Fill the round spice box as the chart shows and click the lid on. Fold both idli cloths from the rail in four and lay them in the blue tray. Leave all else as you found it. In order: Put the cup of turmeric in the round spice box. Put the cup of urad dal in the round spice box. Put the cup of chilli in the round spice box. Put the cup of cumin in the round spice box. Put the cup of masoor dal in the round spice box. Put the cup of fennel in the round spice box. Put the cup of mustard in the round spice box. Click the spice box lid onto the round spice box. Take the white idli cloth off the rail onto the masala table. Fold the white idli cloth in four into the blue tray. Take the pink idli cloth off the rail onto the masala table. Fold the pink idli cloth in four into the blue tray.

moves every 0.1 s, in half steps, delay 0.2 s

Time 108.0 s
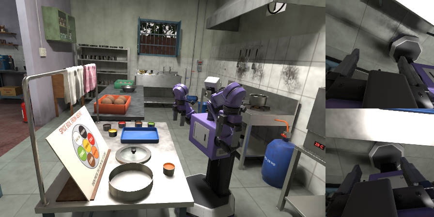C516 R538605534501600500463501593094e543565616 L582586435500600500463500593094e590564511

hold
R500496500 L500496500
R500490500e500490500 L500490500e500490500
R500478500e500478500 L500478500e500478500
R500464500e500462500 L500464500e498462500
R500450500e500450500 L500450500e500452500
R500438500e502444500 L500438500e504442499
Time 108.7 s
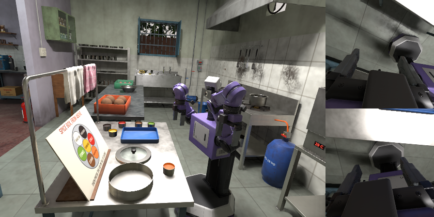C516 R538604534501600500463501593094e543564616 L582585435500600500463500593094e590563511

R500430500e504440499 L500430500e507438497
R500430500e504440499 L500430500e507438497
R500434500e504440499 L500434500e504440497
R500440502e502442500 L500440502e502442500
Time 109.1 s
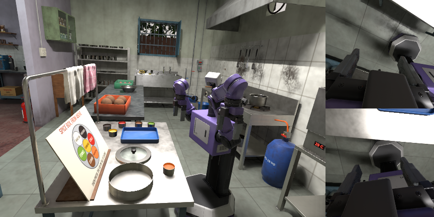C516 R538596534501600500463501593094e544556616 L582577435500600500463500593094e590555511

R500444502e500444500 L500444502e500444502
R500446502e498444500 L500446502e498444502
R500444500e498444500 L500444500e498444500
R500442500e500442500 L500442500e500442500
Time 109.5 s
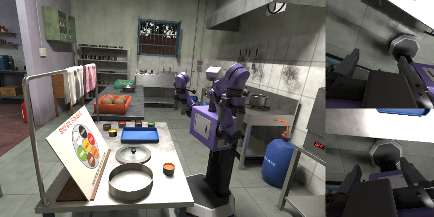C516 R538586534500600500463501593094e544547616 L582567435500600500463500593094e591545511

R500444500e500442500 L500444500e500442500
R500442500e500442500 L500442500e500442500
R500442500e500442500 L500442500e500442500
R500442500e500442500 L500440500e500442500
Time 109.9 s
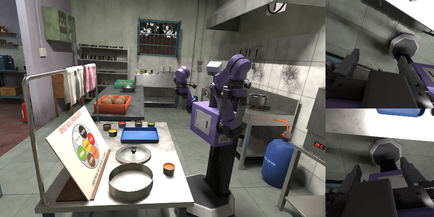C516 R538576534501600500463501593094e544538616 L582557435500600500463500593094e591537511

R500442500e500442500 L500442500e500442500
R502444500e500442500 L500444500e498442500
R500444500e500442500 L500444500e498442500
R500442500e500442500 L500442500e500442500
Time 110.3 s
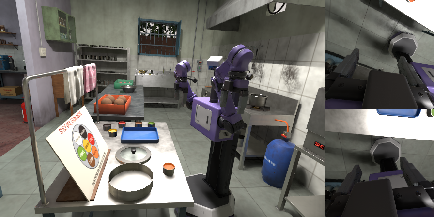C516 R538567534501600500463501593094e544529616 L582548435500600500463500593094e591527511

R500444500e500442500 L500442500e500442500
R500444500e500442500 L500442500e500442500
R500448500e496444503 L502448500e496444503
R500456502e494446503 L500458502e491448506
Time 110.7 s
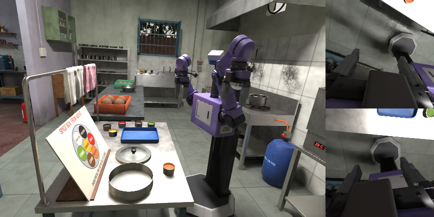C516 R538558534501600500463501593094e544520616 L582539435500600500463500593094e591518511

R500468502e494460503 L500470502e491462506
hold
R500492500
hold
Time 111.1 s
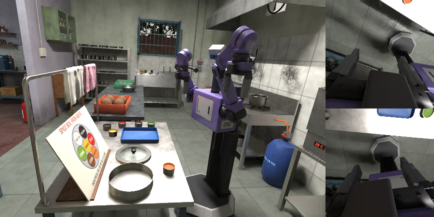C516 R538552534501600500463501593094e543512616 L582533435500600500463500593094e590510511

hold
hold
L500498500
hold
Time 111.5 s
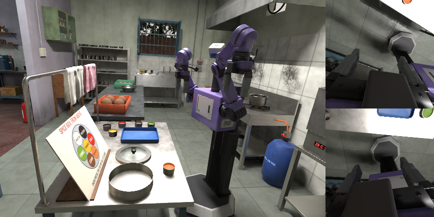C516 R538550534501600500463501593094e543510616 L582531435500600500463500593094e589509512

B500500502
B501500509
B503500519
B504500530
L502500498 B505500539
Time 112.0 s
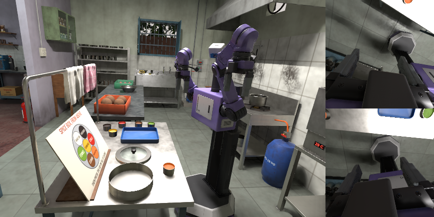C516 R538550533501600500462501593094e543510616 L583531434500600500462500593094e590509511

R502500498 B506500547
L504500499 B507500555
B508500563
L504500499 B509501570
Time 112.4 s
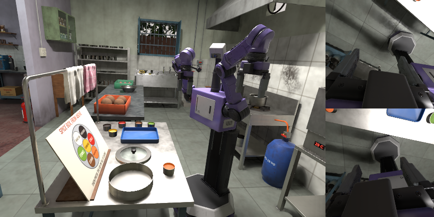C516 R542550523501600500451501587094e538510607 L598531430500600500451500587094e595509508

R502500498 B510501575
B511501579
B511501583
B511501586
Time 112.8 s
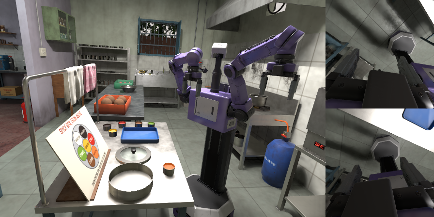C516 R551550507501600500435501576094e530510590 L625531428500600500435500576094e606509503

B511501587
B511501587
B511501587
B511501585
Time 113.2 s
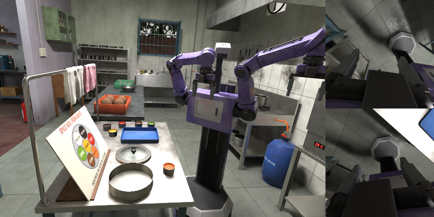C516 R566550492501600500418501558094e526510567 L657531432500600500419500558094e619509501

B511501582
B510501577
B510501572
B509501565
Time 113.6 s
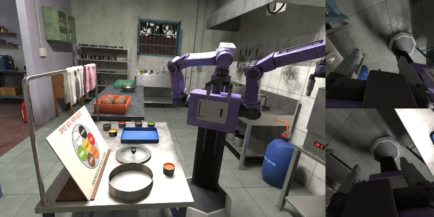C516 R584550480501600500407501537094e527510543 L686531444500600500407500537094e634509502

B508501558
B506500550
B505500542
L498498500 B504500534
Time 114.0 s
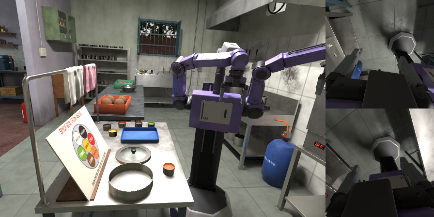C516 R599550474501600500402500520094e532510525 L706531457500600500402500520094e644509505

R496498501 B503500524
L496500499 B502500514
L495500497 B503500505
B509500501
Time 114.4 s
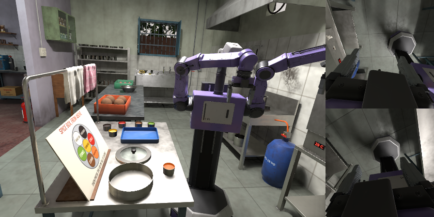C516 R606550473500600500401500511094e536510516 L714531464500600500401500512094e650509507

B521500499
B534500499
B546500499
B555500499
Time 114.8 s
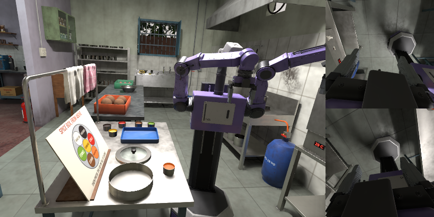C516 R606549468501600500401501510094e536510512 L714530461500600499401500511094e650509504

B562500499
B567500500
B569500500
B569500500
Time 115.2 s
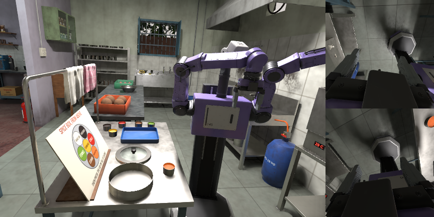C516 R604550448501600500401501511094e533510491 L712531440500600500401500511094e648509483

B565500500
B559500500
B550500500
B540500500
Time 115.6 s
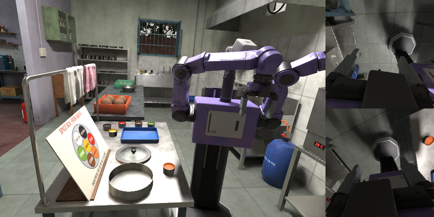C516 R601550417501600501401501511094e530510464 L708531409500600500401500511094e645509455

B528500500
B515500500
B505500498
B502500491
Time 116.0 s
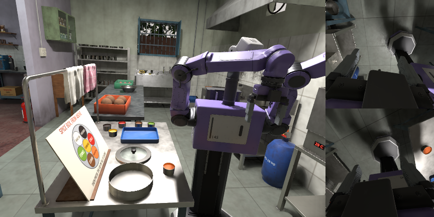C516 R599550402501600501401501511094e529510446 L707531394500600500401500511094e643509438

B502500481
R498502498 B504500470
B505500460
R495502497 L495500495 B507500450
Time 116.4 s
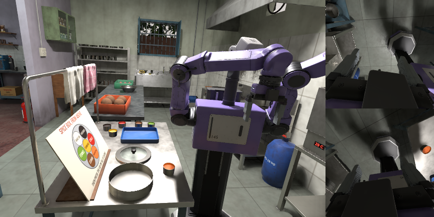C516 R597550402500600500401500513094e527510446 L705531392500600500401500513094e641509435

B508500442
B509500435
B509499428
R498500500 L498500498 B510499422
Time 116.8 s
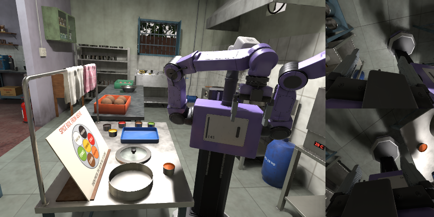C516 R582550400501600500404501528094e521510453 L687531372500600500404500528094e633509427

B511499418
B512499416
B512499414
B512499413
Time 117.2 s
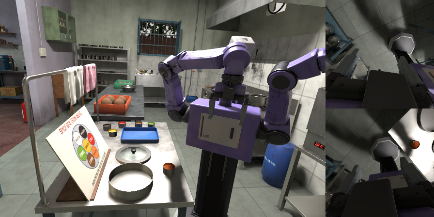C516 R561550401501600500413501548094e514510466 L658531351500600500413500549094e618509417

B511499413
L498498502 B511499415
B511499419
B511499424
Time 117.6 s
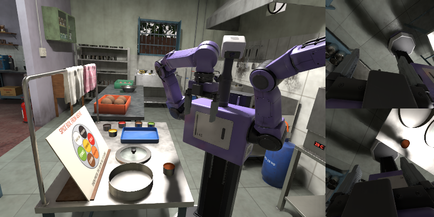C516 R542550407501600500425501566094e509510483 L625531337500600500425500566094e598509410

B510499429
L502500500 B509499436
B508499444
B506500453
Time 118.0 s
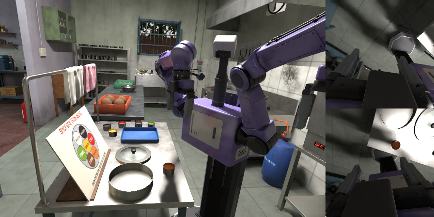C516 R522550418501600500443501582094e509510498 L586531331500600500443500582094e579509407

L504500499 B505500461
B504500471
L504500499 B503500481
R502500498 L504500499 B501500492
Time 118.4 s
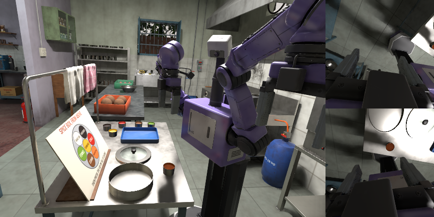C516 R513550425501600500453501588094e510510508 L567531331500600500453500588094e567509408

hold
hold
hold
hold
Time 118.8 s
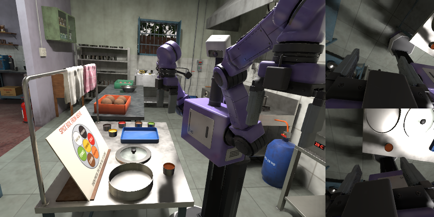C516 R511550427501600500456501590094e510510510 L562531331500600500456500590094e564509408

hold
R491506516499502504500
R482514534498506509500
R467524559494510513500
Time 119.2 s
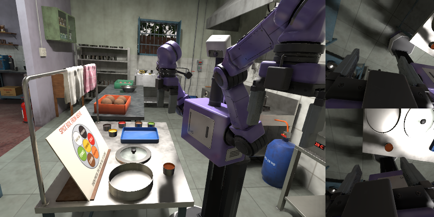C516 R511550427501600500456501590094e511510510 L562531331500600500456500590094e564509408

R454532580493514518500e485500594
R447538594492518522500e480508608
R445542598492518524500e468522610
R445542598492518524500e470528608
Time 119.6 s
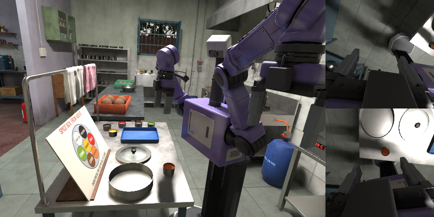C516 R506554436493600497461500592094e509510519 L562531331500600500456500590094e564509408

R447540596494518522500e467538604
R453534584494516520500e470540589
R462528568495512517500e477536570
R476518543498508511500e486524543
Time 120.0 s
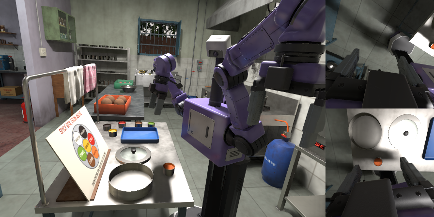C516 R498561451480598494470500595094e504514536 L562531331500600500456500590094e564509408

hold
R495502507
hold
hold
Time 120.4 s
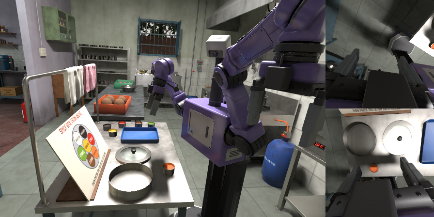C516 R494564458474596493475500597094e501518545 L562531331500600500456500590094e564509408

hold
hold
R494508511
R488516523500502500500
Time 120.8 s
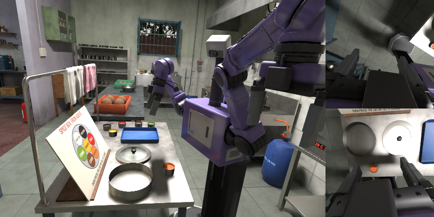C516 R493563458474596493475500597094e501518545 L562531331500600500456500590094e564509408

R478530543500504500500
R470540559500506500500
R465548572e486550568
R462552579500506500500e486560574
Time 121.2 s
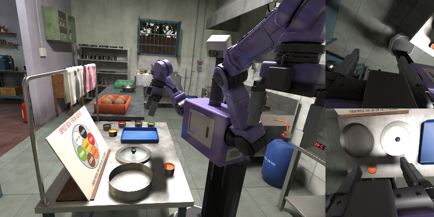C516 R492565461474596494476500597094e501520548 L562531331500600500456500590094e564509408

R460554581500506500500e488568576
R459556581500508500500e494572574
R459556581e498576574
R460556581502506502500e501580571
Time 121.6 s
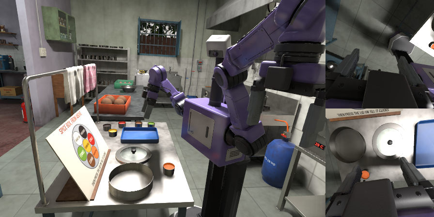C516 R485574474474596494479501598094e499528559 L562531331500600500456500590094e564509408

R462554579502506502500
R463552574502506502500
R469544563500506500500
R475534550
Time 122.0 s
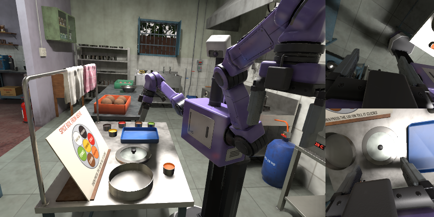C516 R479583486474596495482500598094e499541571 L562531331500600500456500590094e565509408

R484520532
hold
hold
hold
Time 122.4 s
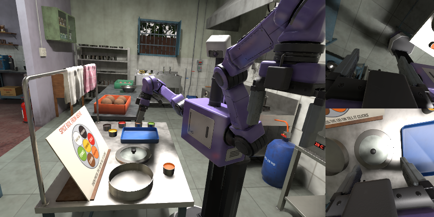C516 R475588494474596495484501599094e500552578 L562531331500600500456500590094e565509408

hold
hold
R494504511502502500500
R488510523502502498500
R479518537501502496500
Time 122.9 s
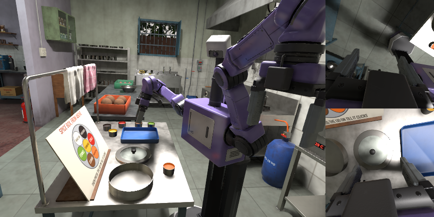C516 R475589494473596495484500599094e500552578 L562531331500600500456500590094e565509408

R471526550501502494500
R459532565500502492500
R451538575502502489500
R442542582502504489500
